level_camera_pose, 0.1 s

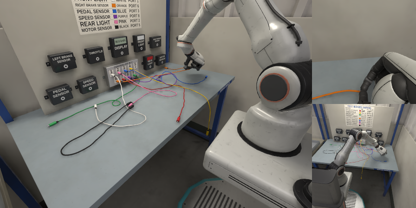R 247 371 1114, -15 89 44, 95 0 32, 0, tips 24 53 155, 27 71 157, 9 64 89, -15 61 79, -31 59 72. Base. Camera 422, -1 52 86, 100 2 0
R562593528485589544595500532000t500500500i500500500m500500500r500500500l500500500 B500500500

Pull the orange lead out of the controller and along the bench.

R570596531486589544595499531000t502518491i503487491m500500499l501500501 B500500499
